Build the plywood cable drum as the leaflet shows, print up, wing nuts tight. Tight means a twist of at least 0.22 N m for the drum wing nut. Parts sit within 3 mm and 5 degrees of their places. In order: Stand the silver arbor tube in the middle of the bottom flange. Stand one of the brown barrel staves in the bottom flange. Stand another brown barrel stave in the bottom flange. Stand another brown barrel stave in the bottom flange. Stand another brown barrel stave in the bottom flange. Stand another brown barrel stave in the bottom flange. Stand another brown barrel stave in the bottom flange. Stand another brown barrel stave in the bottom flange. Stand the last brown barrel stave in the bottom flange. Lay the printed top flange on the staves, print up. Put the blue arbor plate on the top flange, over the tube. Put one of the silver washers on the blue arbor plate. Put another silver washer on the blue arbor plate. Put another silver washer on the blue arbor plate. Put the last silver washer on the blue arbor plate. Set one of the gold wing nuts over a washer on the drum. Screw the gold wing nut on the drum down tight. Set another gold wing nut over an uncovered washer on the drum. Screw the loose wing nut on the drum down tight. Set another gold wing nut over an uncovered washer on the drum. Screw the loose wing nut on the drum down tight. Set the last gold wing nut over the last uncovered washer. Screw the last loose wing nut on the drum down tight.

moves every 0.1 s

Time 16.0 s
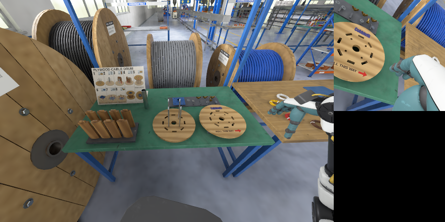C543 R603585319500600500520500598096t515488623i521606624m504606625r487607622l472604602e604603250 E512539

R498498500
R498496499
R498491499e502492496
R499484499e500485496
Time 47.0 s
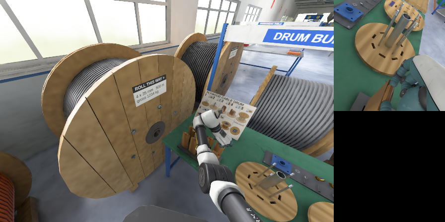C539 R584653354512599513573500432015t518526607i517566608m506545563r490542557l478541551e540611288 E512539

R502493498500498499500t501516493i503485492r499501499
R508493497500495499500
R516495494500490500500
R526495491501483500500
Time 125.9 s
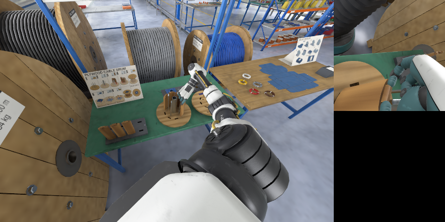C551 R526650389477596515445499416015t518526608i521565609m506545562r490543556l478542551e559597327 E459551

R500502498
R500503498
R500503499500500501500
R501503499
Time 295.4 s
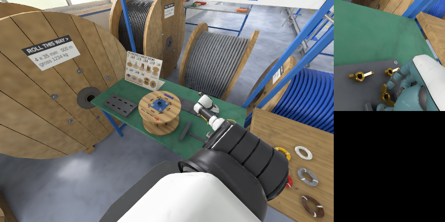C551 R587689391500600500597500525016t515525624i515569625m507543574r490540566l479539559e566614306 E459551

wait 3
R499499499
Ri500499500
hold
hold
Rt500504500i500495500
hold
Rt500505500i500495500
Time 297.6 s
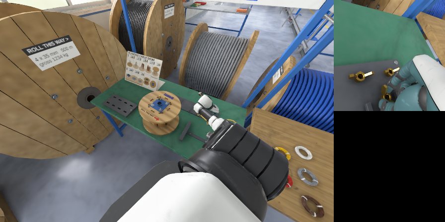C551 R587689391500600501597500525002t515534624i516558625m507544569r490540561l479540555e565614307 E459551

Rt501511497m500500497r500500497l500500498
hold
Rm500500497r500501497l500501498
R499499499
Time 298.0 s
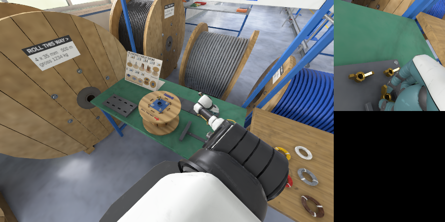C551 R587689391500600501597500525003t515534624i516558625m507544566r490540559l479540553e565614307 E459551

R499497499m500500497l500501498
R498493499m500501498r500501499
R497487499500499500500t502509498i501491498l500501499
R491480499500495500500t501505499i500495499r499502499
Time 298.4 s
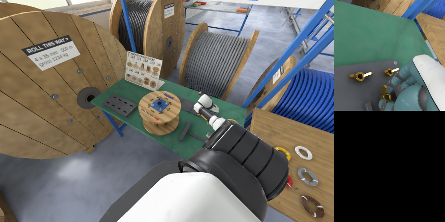C551 R587687391500600500597500525003t515534624i516559626m507545563r490542557l478541551e567613306 E459551

R483474499500490500500m500500502r499501501l500500501
R472470498500483500500i501494498l501499502
R462466498500478499500m500499503r500499502
R455466498500474499500t501507498i501492497
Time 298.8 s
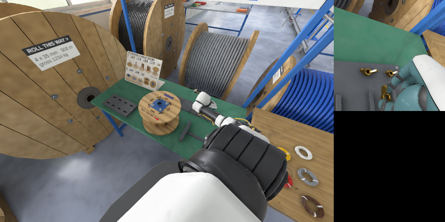C551 R576675390501600501589499546004t515533624i516559626m507544565r490542558l479541553e577608302 E459551

R452465498500473500500t501508497m499500500
R451465498500472500500t502510497i502491497m500501498r500501499l500501499
R450465498500471500500t502511497i502490497r500501498
R450466498500470500500t502512497i502489497m500500498
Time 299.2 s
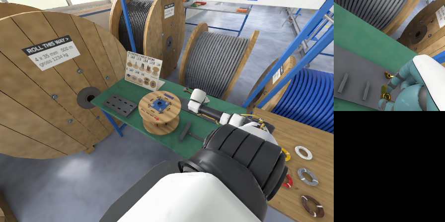C551 R556661390501600502563498577003t516534624i516559626m507545564r490542558l478541552e585600302 E459551

R449466498500470500500i501488496r500501498l500500499
R449467498500470500500t501511497m500500499
R448469497501469500500t501508498i501490497
R448472496501468500500
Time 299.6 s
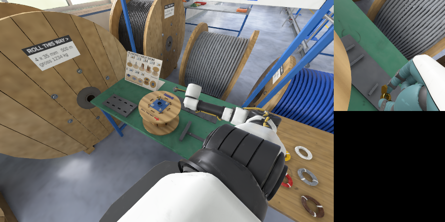C551 R535648388501600503523497597003t516534624i516559626m507545563r490543556l478541551e587594306 E459551

R447476494500468501500t501510497i502490497
R445479493500467501500
R443484492501466500500t501509497i501491497l500501500
R442489491501466500500t501505498i500495498
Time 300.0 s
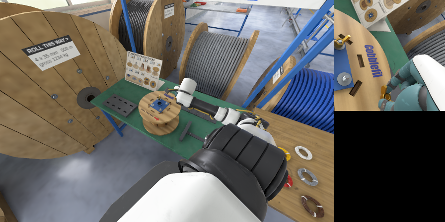C551 R512639386499600503476497597003t516534624i516559626m507545563r490543556l478542551e579603307 E459551

R443492491500466500500m500500502r500499501l501500501
R444495491500465501500r500499502l501499502
R444499491501465501500m500499502r500499502
R448502491501468501500m500499502r500499502
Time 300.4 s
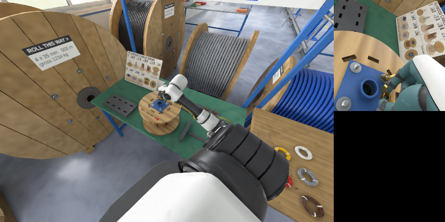C551 R489638382497600503432496574004t516533624i516559626m507544565r490542558l478541553e558618307 E459551

R454503492501472500500t500507498i501493498
R465503494501479500500t500508498i501491497m500501500r500500499
R477502495500486500500t500506499i501494498
R489501497500493500500t501505499
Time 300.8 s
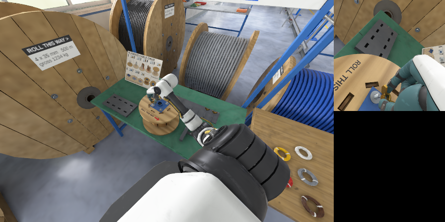C551 R474640379496600502413495549003t515533624i516559625m507545566r490542558l478541553e542622308 E459551

R496499498i501495499m500500501r500500501
Rl500500501
R500498499500500501500
hold
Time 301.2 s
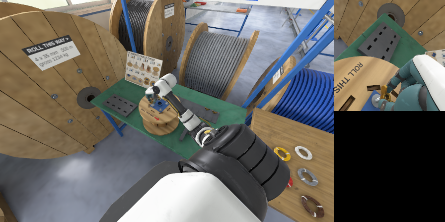C551 R473640379495600502412495546004t516533624i516559626m507545566r490542559l478541554e540622309 E459551

hold
R500500498501500499500
R499501497502500498500
R499501497502500498500
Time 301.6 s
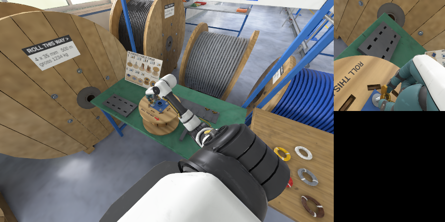C551 R473640379496600503412495546004t516533624i516559626m507545566r490542559l478541554e540623308 E459551

R499501498502500498500
R499501498
R499501499
R499501499
